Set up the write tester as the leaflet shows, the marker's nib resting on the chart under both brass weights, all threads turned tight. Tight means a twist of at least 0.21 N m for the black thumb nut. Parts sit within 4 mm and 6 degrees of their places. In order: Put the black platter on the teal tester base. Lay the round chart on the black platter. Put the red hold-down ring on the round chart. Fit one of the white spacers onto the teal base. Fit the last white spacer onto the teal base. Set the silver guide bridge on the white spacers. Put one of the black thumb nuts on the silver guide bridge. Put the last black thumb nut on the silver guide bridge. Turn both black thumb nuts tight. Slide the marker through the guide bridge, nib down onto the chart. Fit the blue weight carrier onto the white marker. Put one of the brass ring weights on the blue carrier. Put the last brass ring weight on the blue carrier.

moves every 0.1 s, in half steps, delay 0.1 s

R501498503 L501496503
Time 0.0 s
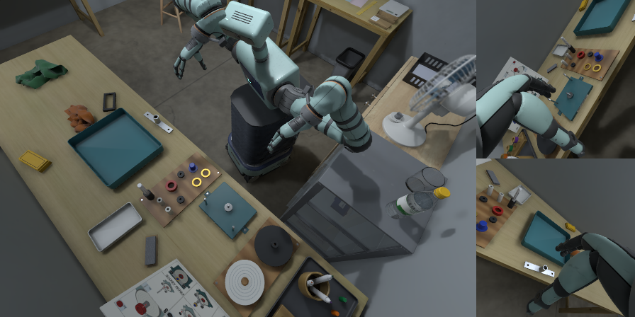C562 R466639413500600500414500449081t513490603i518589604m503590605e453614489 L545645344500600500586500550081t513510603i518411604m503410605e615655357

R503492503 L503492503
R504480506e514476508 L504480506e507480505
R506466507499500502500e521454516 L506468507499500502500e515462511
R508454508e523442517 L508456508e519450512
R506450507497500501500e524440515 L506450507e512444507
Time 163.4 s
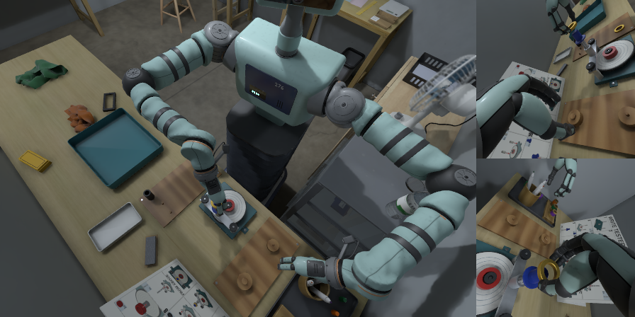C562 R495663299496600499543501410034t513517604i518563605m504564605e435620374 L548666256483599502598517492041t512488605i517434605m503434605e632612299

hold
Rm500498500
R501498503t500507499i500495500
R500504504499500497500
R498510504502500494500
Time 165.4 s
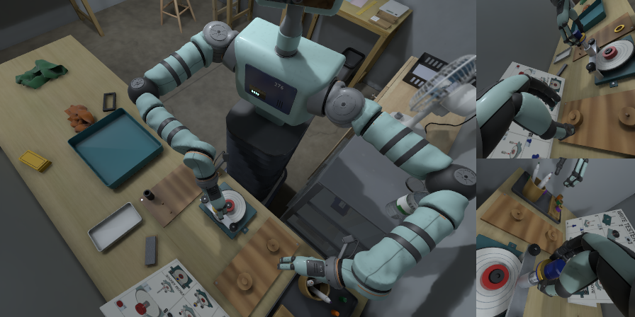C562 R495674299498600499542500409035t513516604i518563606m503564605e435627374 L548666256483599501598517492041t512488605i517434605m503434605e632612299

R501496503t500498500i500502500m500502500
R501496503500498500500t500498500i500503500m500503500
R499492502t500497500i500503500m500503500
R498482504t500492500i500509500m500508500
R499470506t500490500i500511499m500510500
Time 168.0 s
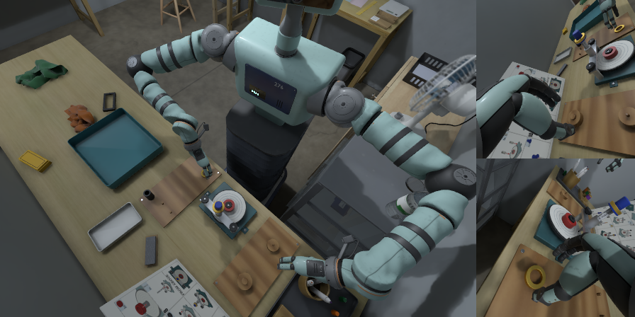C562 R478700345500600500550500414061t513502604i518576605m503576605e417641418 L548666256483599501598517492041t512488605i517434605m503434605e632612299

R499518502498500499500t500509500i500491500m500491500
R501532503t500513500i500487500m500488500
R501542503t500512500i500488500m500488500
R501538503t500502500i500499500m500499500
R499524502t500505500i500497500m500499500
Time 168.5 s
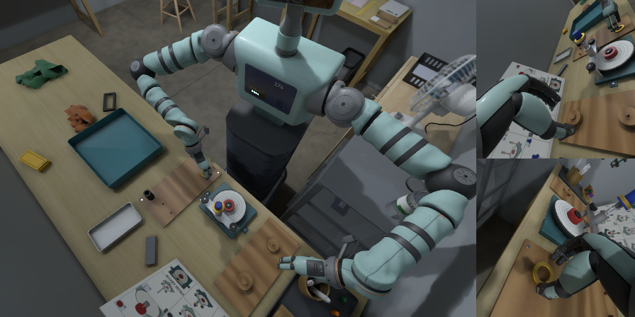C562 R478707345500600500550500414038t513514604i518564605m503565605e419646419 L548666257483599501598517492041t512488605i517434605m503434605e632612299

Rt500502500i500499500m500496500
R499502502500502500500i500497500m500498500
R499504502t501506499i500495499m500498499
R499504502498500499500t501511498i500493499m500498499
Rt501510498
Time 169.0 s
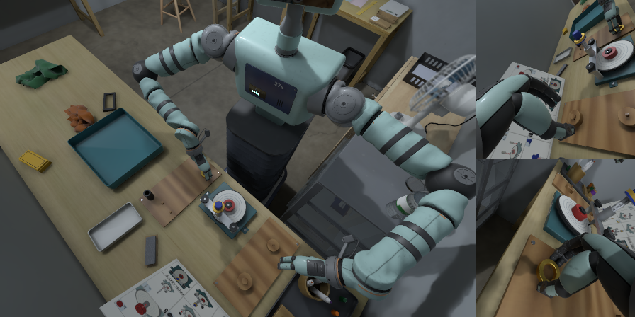C562 R478710345500600500550500413036t512514605i518563605m503563605e420647419 L548666257483599501598517492041t512488605i517434605m503434605e631612299

R499502502t501511498i500494499m500497500
Ri499493499
R499500502t501511499m500497500
R499498502
R499494502
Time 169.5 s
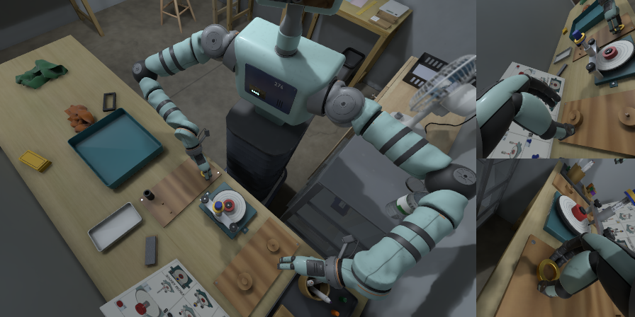C562 R478710345500600499550499413034t513515604i518562605m503562605e420647419 L548666257483599501598517492041t512488605i517434605m503434605e631612299

R501490503
R501486503
R501484503
R499486502500498500500
R499490502
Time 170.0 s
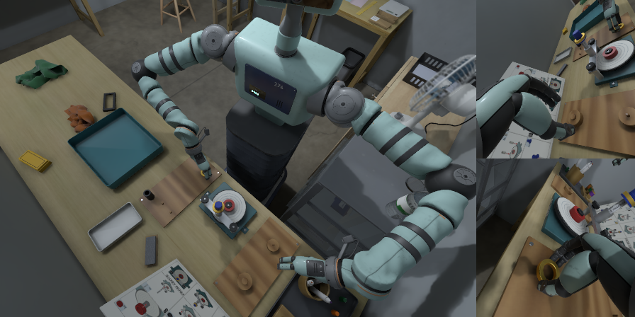C562 R478708345501600499550499413034t513516605i517562605m503562605e419646419 L548666257483599501598517492041t512488605i517434605m503434605e632612299

hold
hold
hold
R502488501
R503474499500502500500
R505452489
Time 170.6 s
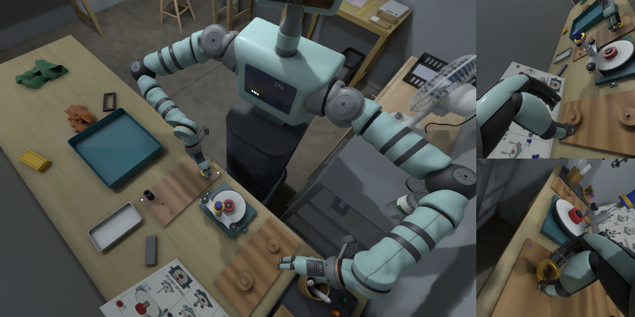C562 R478706345501600499551499414034t513516605i517562605m503562605e419645419 L548666257483599501598517492041t512488605i517434605m503434605e632612299

R510434476
R514422463500502500500
R519418451500504500500t500511498i500492499m500496499
R521420446498504499500
R524422440498504499500
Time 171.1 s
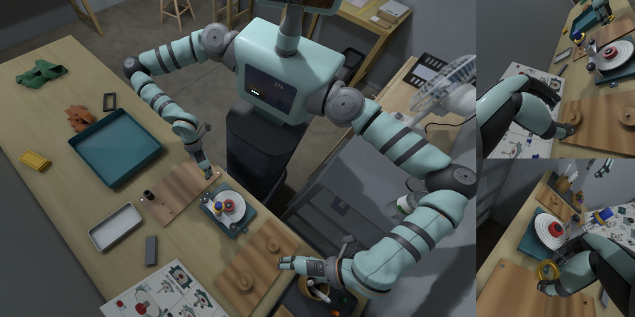C562 R481689337500600500549500413034t513516605i517562605m503562605e418636409 L548666257483599501598517492041t512488605i517434605m503434605e632612299

R524424439498504499500
R523428436498504499500
R525432432497504501500
R526434431497504501500
R527442429498504499500
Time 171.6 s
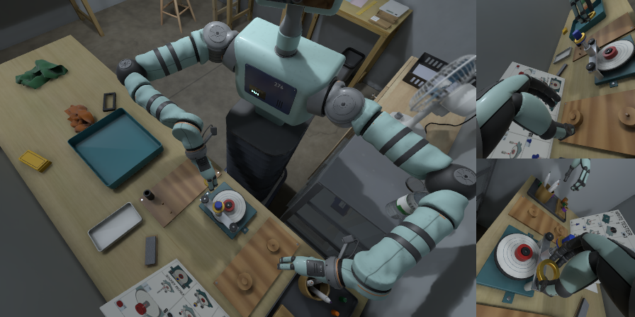C562 R488670318500600499545499411033t512516605i518562606m503562605e423625390 L548666256483599501598517492041t512488605i517434605m503434605e632612299

R528454429
R524476440497502501500
R518496453497502501500
R509512474
R501518492
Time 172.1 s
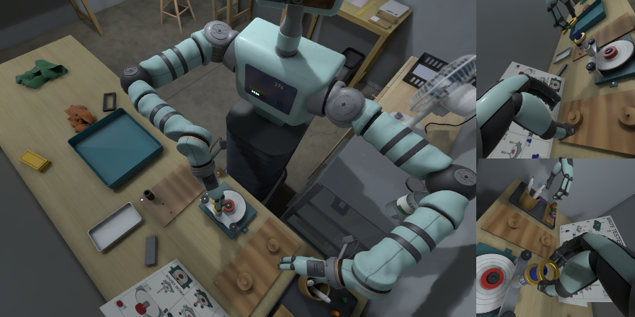C562 R495661300500600498543499410033t512516605i518562606m503562605e433620376 L548666256483599501598517492041t512488605i517434605m503434605e632612299

R499510502
R498502504
hold
hold
R501504503
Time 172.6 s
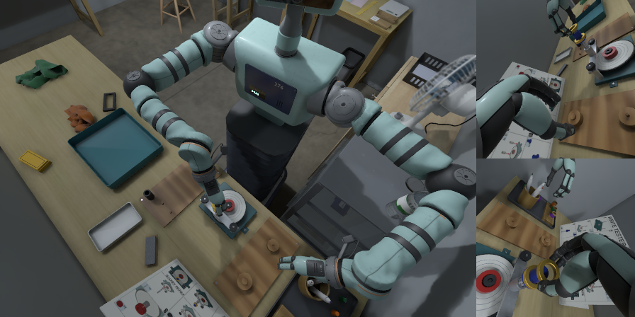C562 R495664299500600498543498410033t512516605i518562606m503562605e434622375 L548666257483599501598517492041t512488605i517434605m503434605e632612299

R501512503503500499500
R498522504
R500528504
R501524503
R501518503
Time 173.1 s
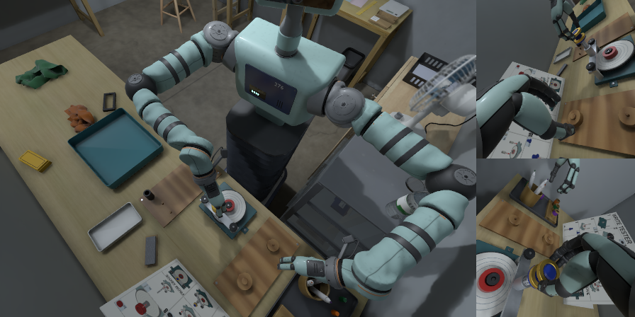C562 R495669299500600499543499410033t512516605i518562606m503562605e434625375 L548666256483599501598517492041t512488605i517434605m503434605e632612299

R501508503
hold
hold
R498496504500502500500t500508499i500494499m501497499
Rt500503500i500498500m500499500
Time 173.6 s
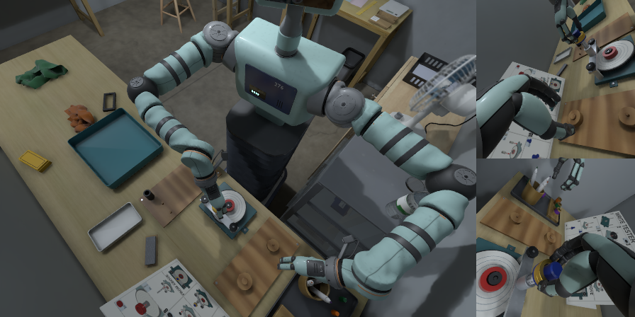C562 R495672299500600499543499410033t512516605i518562606m503562605e435627375 L548666256483599501598517492041t512488605i517434605m503434605e632612299

Rt500499500i500501500m500501500
Rt500499500i500502500m500502500
Rt500498500i500502500m500502500
R500494504t500498500i500502500m500503500
R500484504t500495500i500506500m500506500
R498470506t500494500i500508500m500508500
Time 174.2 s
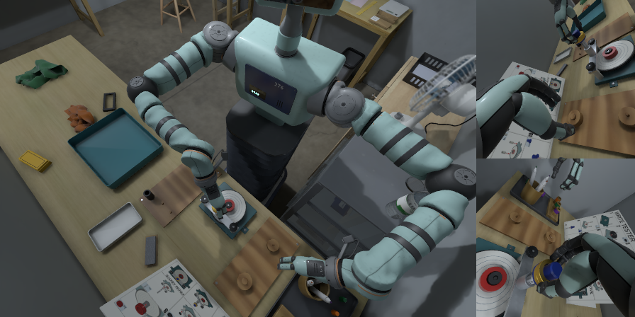C562 R495671299500600499542499409039t512513605i518564606m503564605e435627375 L548666256483599501598517492041t512488605i517434605m503434605e632612299

R491456516m500506500
R482444531i500503500
R469438552t501499500
R459440569
R452446580500498500500
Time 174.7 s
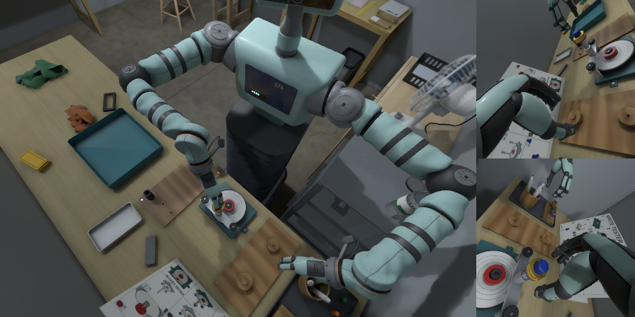C562 R491660305500600499542499409052t512507605i518572606m503572605e429619380 L548666256483599502598517492041t512488605i517434605m503434605e632612299

R452454581
R456470577
R460486568
R472502545
R487512525
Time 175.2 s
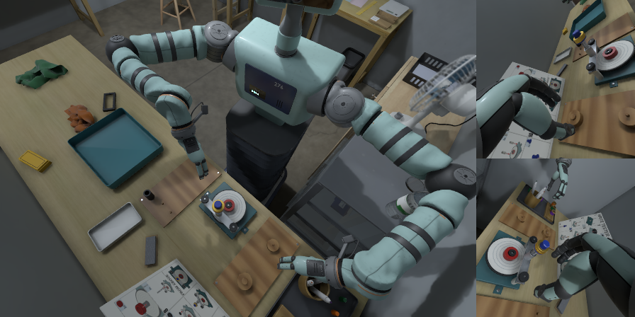C562 R479650325500600498543498410052t513507605i518572606m503572605e418612400 L548666257483599501598517492041t512488605i517434605m503434605e632612299

hold
R498502504
hold
hold
hold
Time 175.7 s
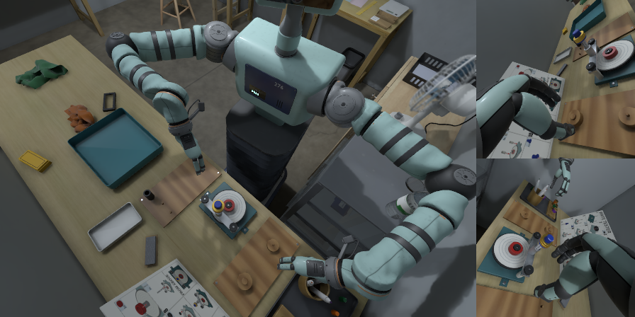C562 R477652328500600499543499410052t513507605i518572606m503572605e417612404 L548666256483599502598517492041t512488605i517434605m503434605e632612299

hold
hold
hold
hold
hold
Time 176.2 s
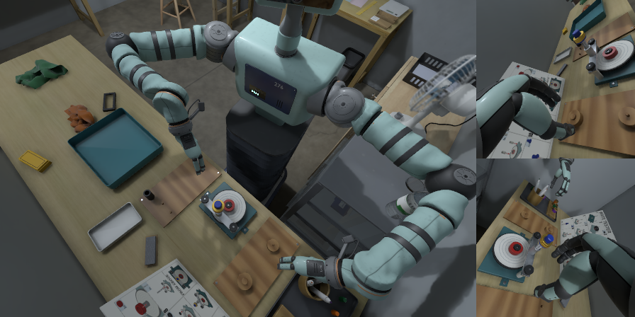C562 R477652328500600499543499410052t513507605i518572606m503572605e417612404 L548666256483599501598517492041t512488605i517434605m503434605e632612299

hold
hold
hold
hold
hold
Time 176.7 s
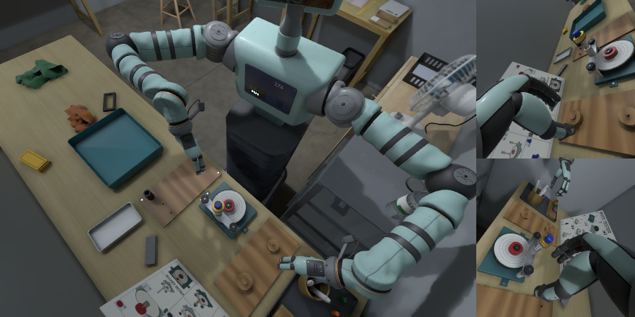C562 R477652328500600499543499410052t513507605i518572606m503572605e417612404 L548666256483599501598517492041t512488605i517434605m503434605e632612299

done
